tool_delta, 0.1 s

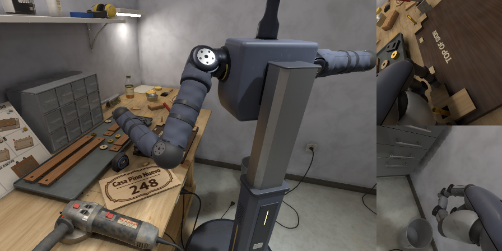R 574 449 1295, 0 100 0, -46 0 89, 0, tips 33 78 94, 29 109 122, 5 40 64, -10 38 59, -22 37 54. L -210 543 864, 0 100 0, -24 0 -97, 39, tips 15 -10 124, 15 -83 125, 6 -45 63, -10 -42 56, -22 -41 51. Base. Camera 586, 2 45 90, 100 -4 0

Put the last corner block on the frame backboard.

R500500500t500500500i500500500r500500500l500501500 L499500508500500500485t502488499i501511499m500500500r500500500l501501501 B500500500
